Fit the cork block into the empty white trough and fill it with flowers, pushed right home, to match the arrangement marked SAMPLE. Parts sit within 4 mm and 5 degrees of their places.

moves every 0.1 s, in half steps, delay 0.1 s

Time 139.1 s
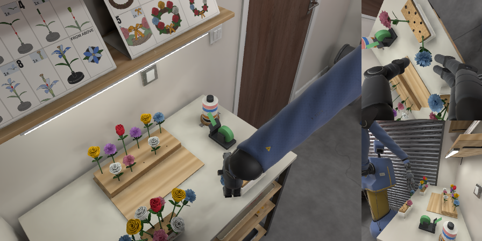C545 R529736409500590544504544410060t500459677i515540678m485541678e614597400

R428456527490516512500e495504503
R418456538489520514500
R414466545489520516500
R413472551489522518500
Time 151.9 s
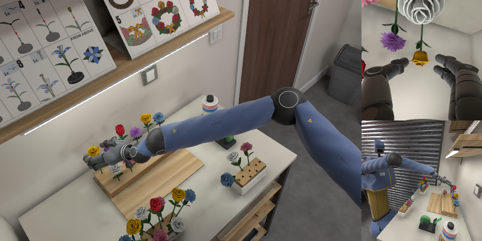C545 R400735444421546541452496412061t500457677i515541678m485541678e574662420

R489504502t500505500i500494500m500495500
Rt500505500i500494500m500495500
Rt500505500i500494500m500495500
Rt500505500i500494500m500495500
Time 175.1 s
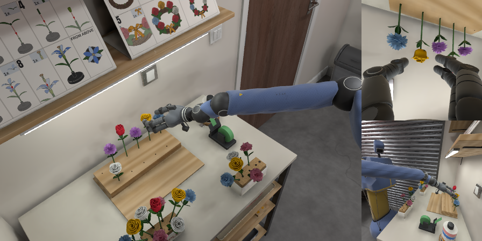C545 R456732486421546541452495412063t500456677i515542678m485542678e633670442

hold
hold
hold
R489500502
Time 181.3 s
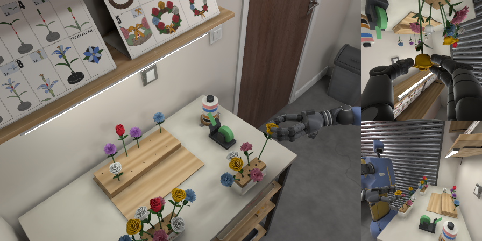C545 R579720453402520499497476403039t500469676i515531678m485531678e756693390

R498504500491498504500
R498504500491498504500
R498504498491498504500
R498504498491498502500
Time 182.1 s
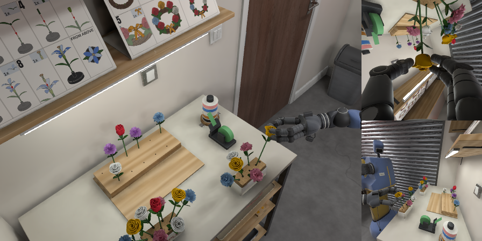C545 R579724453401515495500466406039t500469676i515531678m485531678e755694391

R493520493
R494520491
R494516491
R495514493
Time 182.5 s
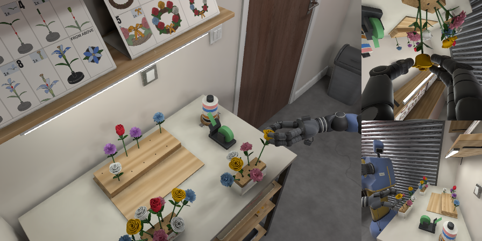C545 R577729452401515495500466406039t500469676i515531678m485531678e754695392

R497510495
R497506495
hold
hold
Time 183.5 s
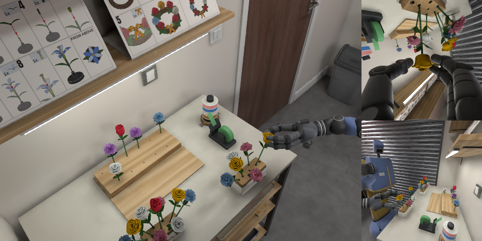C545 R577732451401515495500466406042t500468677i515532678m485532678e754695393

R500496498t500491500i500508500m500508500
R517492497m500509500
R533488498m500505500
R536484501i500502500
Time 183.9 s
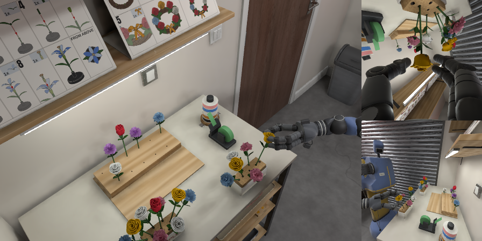C545 R578732451401515495499466406056t500461677i515539678m485539678e755695391

R529480507t500499500
R513464529
R493448548t500498500i500502500m500501500
R465444559501502496500
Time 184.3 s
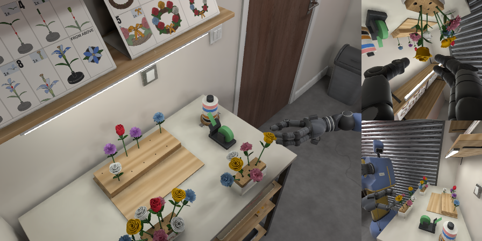C545 R585727454401515495499466406060t500459677i515540678m485541678e758695388

R439448564501506492500
R420464559501508486500e439458568
R411476551501510482500
R396480548502514478500
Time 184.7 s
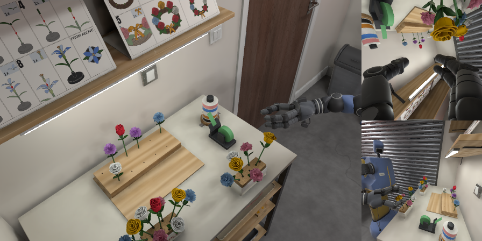C545 R574718468402520498495466406062t500457677i515542678m485542678e748691400

R393492541500516476500
R398500536500516476500e410454567
R397500532502516476500e405450564
R395506528502516476500e393448562
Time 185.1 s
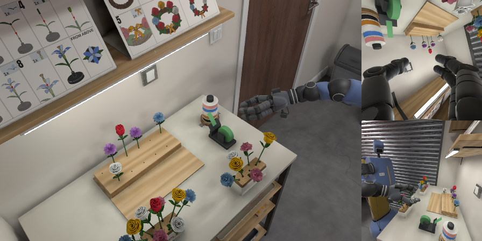C545 R551717478407536507481468407063t500457677i515542678m485542678e728680416

R396510524501516474500
R394512523501518472500
R392514523501518472500
R393518519503518472500e356444541
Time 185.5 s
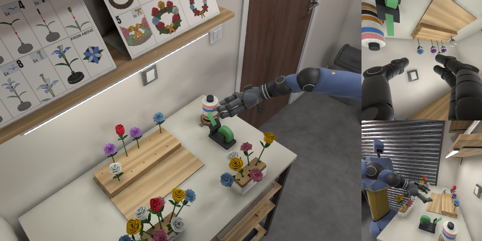C545 R528719485417553516466474410063t500457677i515542678m485542678e702668429

R395520517503516474500e353456534
R395520517502516476500e348472529
R397522516502516476500e347496527
R396522515502516476500e342504520
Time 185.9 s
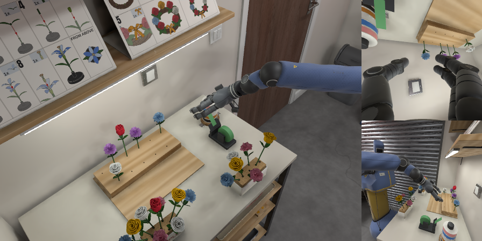C545 R505725491430567525452482414063t500457677i515542678m485542678e670658437

R396528515502514478500e341518514
R394530513502512480500e342530506
R398532512501512482500e345522494
R409530510503510486500
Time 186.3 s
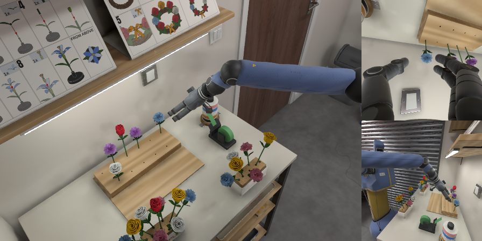C545 R483731495444577531442491419063t500457677i515542678m485542678e636661440

R426524507504506491500
R452522506
R475520506
R491512503
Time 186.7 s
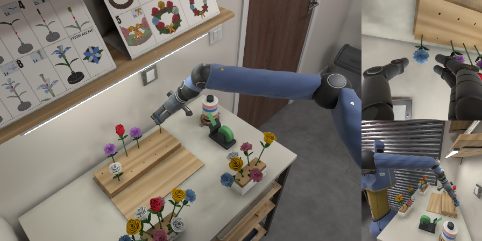C545 R467737497452581534438496422063t500457677i515542678m485542678e613662437

R498502500
hold
hold
hold
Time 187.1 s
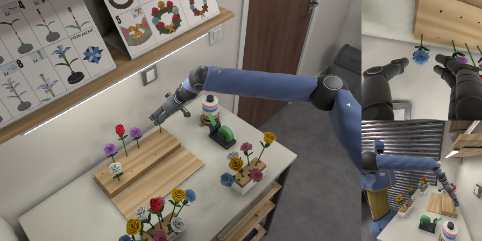C545 R465739498452580534438496422063t500457677i515542678m485542678e612664437

hold
hold
hold
R494508501
R489518504
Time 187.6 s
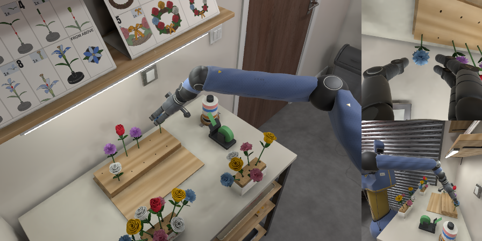C545 R465739498452580534438496422063t500457677i515542678m485542678e612664437

R484526507
R482526507t500504500i500496500m500496500
R482522507t500505500i500495500m500495500
R487516504t500505500i500495500m500495500
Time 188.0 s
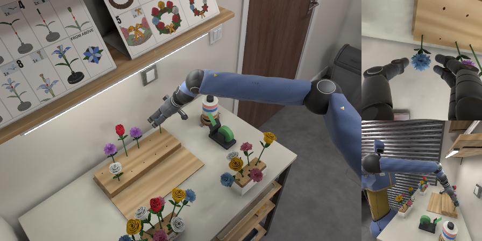C545 R461746501452581534438496422057t500459677i515540678m485539678e607668436

R494506501t500505500i500495500m500495500
Rt500505500i500495500m500495500
Rt500505500i500495500m500495500
Rt500501500i500499500m500495500
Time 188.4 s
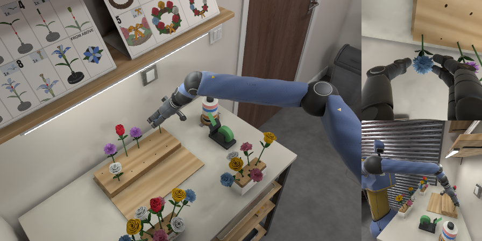C545 R461747501452580534438496422049t500464677i515535678m485535678e606669436

Rt500503499i500498499m500498499
Rt500508498i500495499m500496499
Rt500513497i500492498m500493498
Rt500513497i500491498m500491498
Ri500490498
Rt500512497m500490498
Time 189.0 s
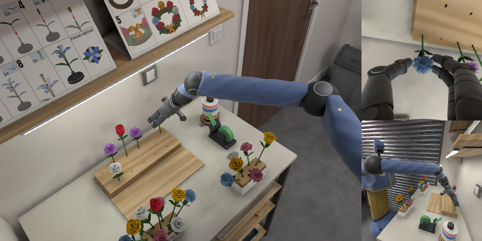C545 R461747501452580534438496422046t500466677i515535678m485534678e606669436

R500494498
R500478498
R499462496
R499452496e491478492
R503454496e495478493
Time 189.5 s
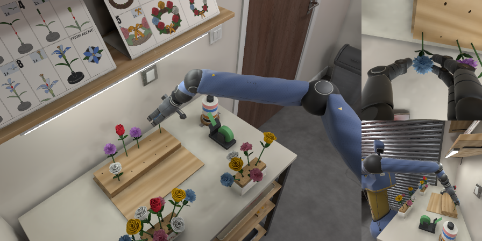C545 R461744501452580534438496422046t500466677i515534678m485533678e606667436

R515462497e508488499
R535470496500500502500e535492508
R564472495497494506500
R589472494496488509500
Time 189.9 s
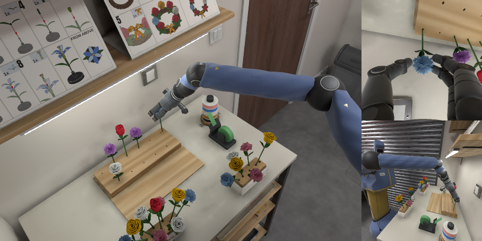C545 R464735501451580535438496422046t500466677i515534678m485533678e611662436

R599472494497484514500
R601474490497482516500
R602476488495480517500e643528510
R604478489494478519500e646534502
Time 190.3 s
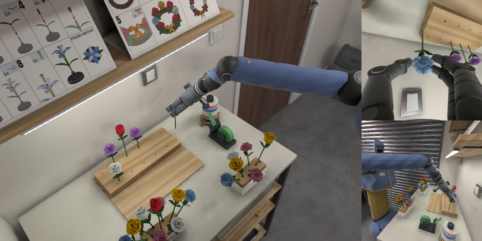C545 R485730500441575528447489416045t500466677i515534678m485533678e640664441

R606480487494476521500e641540495
R608482485494474521500
R607482483494474523500
R607484483494474523500
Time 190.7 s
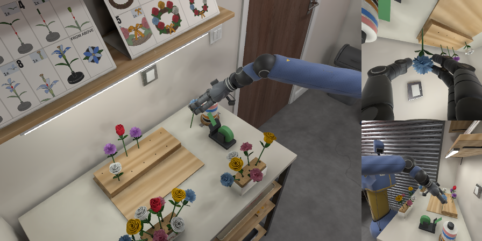C545 R508725497426566514464479409045t500466677i515534678m485533678e672671440

R609490481494472523500
R606490479494472523500
R608492477494474523500e598540463
R604492474494474523500
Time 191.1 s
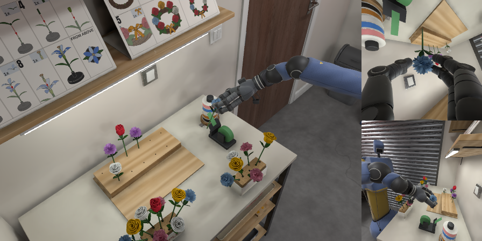C545 R535722493414551495488471405045t500466677i515534678m485533678e703683431

R605496472494474521500
R603500470494474521500
R603504468494476521500
R602506466494478519500
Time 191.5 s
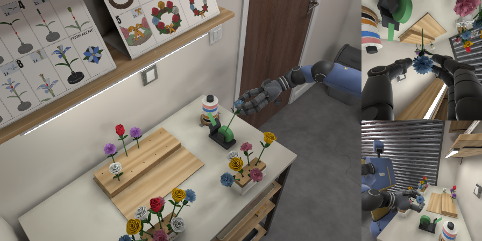C545 R555721487410538479508467406045t500466677i515534678m485533678e717688424

R601508459497480518500
R596514454497482516500e559516458
R591524449496486509500
R583532444497492506500
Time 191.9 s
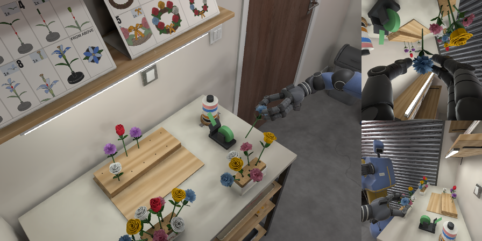C545 R577724479410526466525467409045t500466677i515534678m485533678e732693414

R561544442
R537550444
R508544455
R491532472
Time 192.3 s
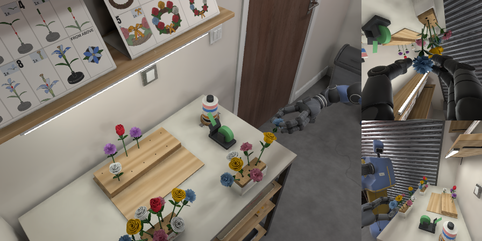C545 R591733467410523463528467410045t500466677i515534678m485533678e744696404

R488518486
hold
R501496496
hold
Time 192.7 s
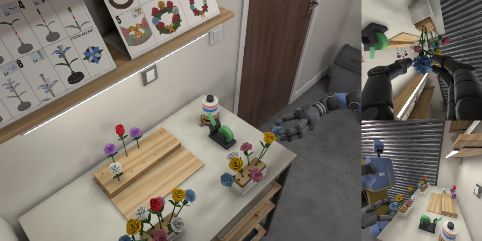C545 R590738463410523463529466410045t500466677i515534678m485533678e744698403

hold
hold
R495504495498498500500
R493510493496496501500
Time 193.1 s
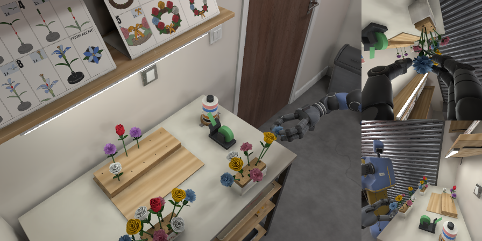C545 R590738463410523462529466410045t500466677i515534678m485533678e744697403

R492510490
R492510488
R490510488
R488512488
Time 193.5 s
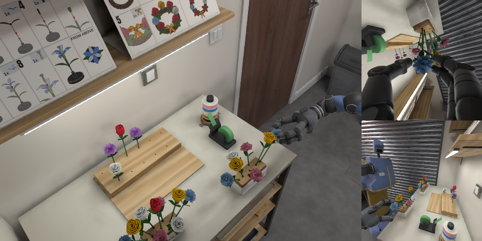C545 R588741461411522461531465412045t500466677i515534678m485533678e743699404

R486514487
R486514487
R488512488
R492510490
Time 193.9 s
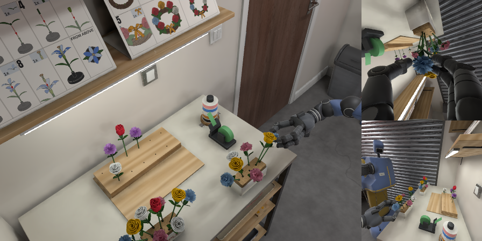C545 R586744459411522460531465412045t500466677i515534678m485533678e742700405

R493506493
R495502493
hold
hold
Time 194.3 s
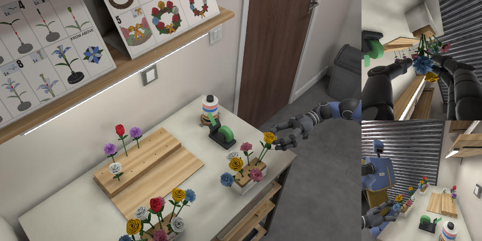C545 R584746458411522461531465411045t500466677i515534678m485533678e742700406

hold
R500498498t500506498i500495499m500495499
Rt500501500i500499500m500499500
Rt500499500i500502500m500502500
R503496496t500498500i500503500m500503500
R516494503t500497500i500504500m500504500
R529488509t500494500i500505500m500506500
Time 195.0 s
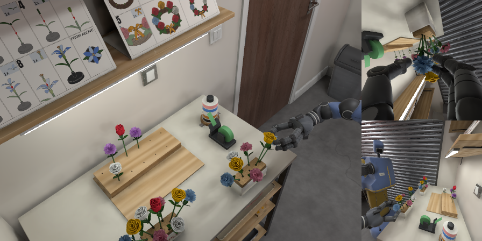C545 R585746458411522461530465411050t500464677i515536678m485535678e742700405

R528484511t500495500i500503500
R520478512i500502500m500503500
R506460521t500499500
R491440529t500498500i500502500m500502500e485484518
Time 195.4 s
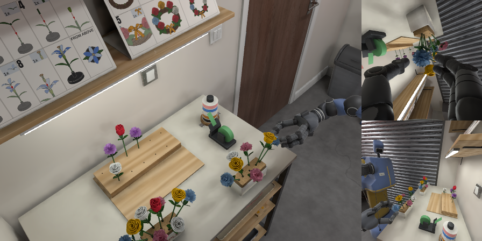C545 R591744461411522461530465411059t500458677i515540678m485540678e744699403

R464428528501502496500e475478528
R441424524502504490500
R424428517502506488500
R411440508503508486500
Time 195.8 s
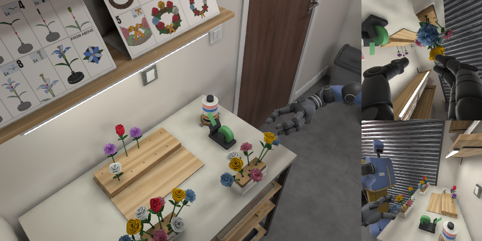C545 R584729468411525462528464411062t500457677i515541678m485542678e738695409

R404452501505510485500
R399460494505510485500
R398470490503510482500e435468543
R397478487503510482500e435464543
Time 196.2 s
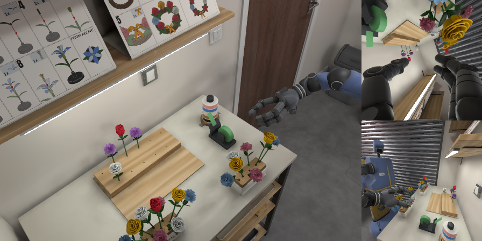C545 R563719469412535468519464409063t500456677i515541678m485542678e726690418

R395482483506512481500
R396488481506512481500
R396492479506512481500
R396496477506512479500
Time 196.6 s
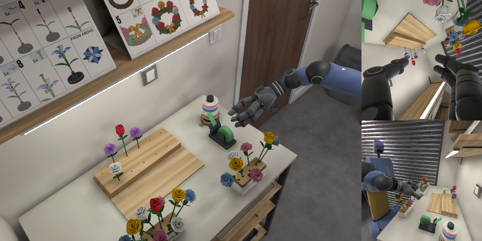C545 R540716467416548476506464407063t500456677i515542678m485542678e709682428

R395498473506512479500e404456535
R397502473504512478500
R396502471504512478500
R396506471506512479500
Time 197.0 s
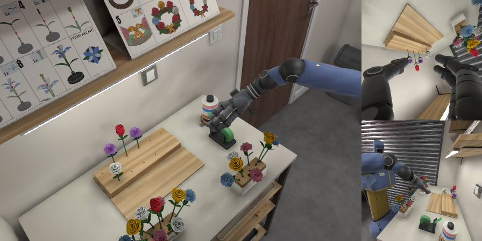C545 R517717462423562484493467406063t500456677i515542678m485542678e687673436

R396508471506512479500e377452516
R398510471506514477500
R398510469506514479500
R396512467506512479500
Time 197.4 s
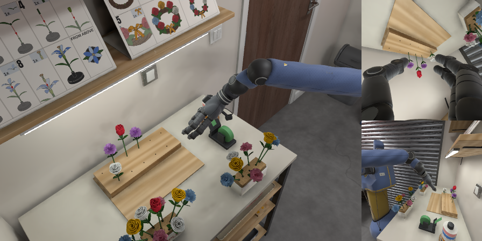C545 R495720457433574493480472406063t500456677i515542678m485542678e660662440

R400516469506512479500e356462488
R398516467506512481500e358460478
R398516467506510481500
R400518468506510481500
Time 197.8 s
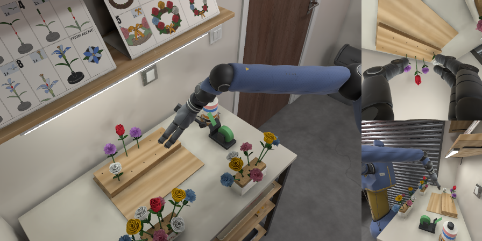C545 R472724450445584500468479408063t500456677i515542678m485542678e628653437

R400522468505512483500
R401524466505510483500
R403524466505508485500e355492439
R406522467505508485500
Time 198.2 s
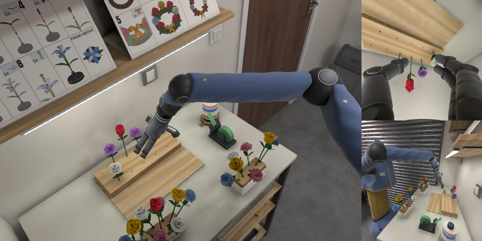C545 R450729444458591506459487410063t500456677i515542678m485542678e595650427

R406524467504508487500
R408528467504508489500
R420528471503506492500
R435524476
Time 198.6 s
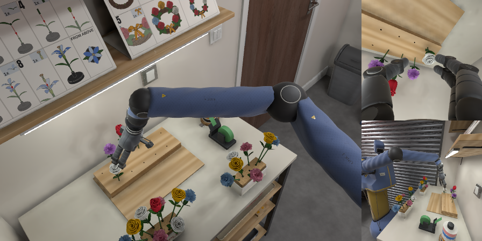C545 R430735437468594510453493412063t500456677i515542678m485542678e566650411

R460520487
R481520494502500500500
R494512499
hold
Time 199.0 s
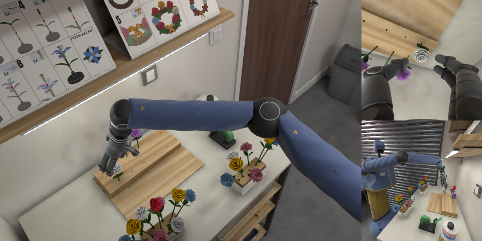C545 R420741434470595511452495412063t500456677i515542678m485542678e554655403

hold
hold
hold
hold
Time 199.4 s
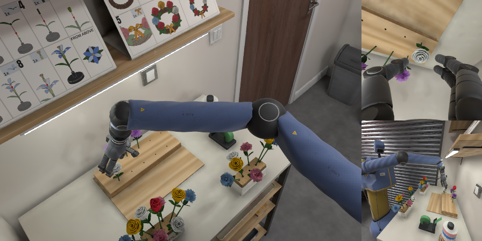C545 R419741434470595511452495412063t500456677i515542678m485542678e554655403

hold
R502498498
hold
R502498498
hold
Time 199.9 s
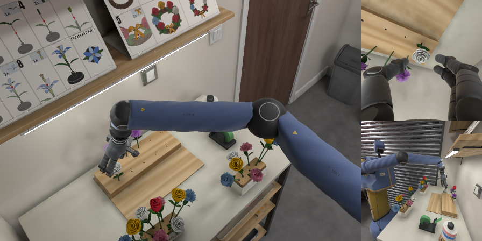C545 R420742434470595511452495412063t500456677i515542678m485542678e554655403

hold
R496510499
R492522501
R490530500
R490532500t500504500i500496500m500496500
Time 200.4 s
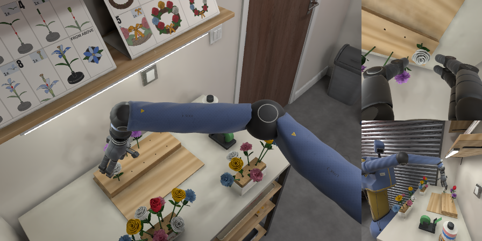C545 R419744435470595511452495412063t500456677i515542678m485542678e553657403

R492528501t500505500i500495500m500495500
R494520501t500505500m500495500
R498510500t500505500i500495500m500495500
Rt500505500i500495500m500495500
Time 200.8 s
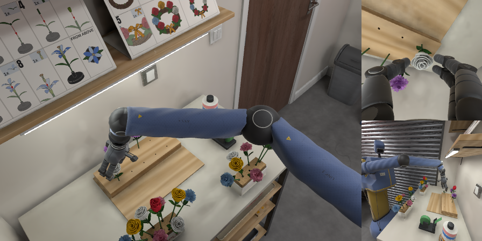C545 R417751435470595511452495412055t500461677i515538678m485538678e550661402

Rt500505500i500495500m500495500
Rt500505500i500495500m500495500
Rt500501500i500499500m500495500
Rt500503499i500498499m500498499
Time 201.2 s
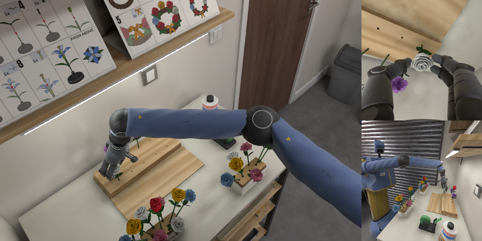C545 R417751435470595511452495412045t500465677i515533678m485533678e550662402

Rt500508498i500495499m500495499
Rt500513496i500492498m500492498
Ri500491498
Rt500512497i500490498m500490498
hold
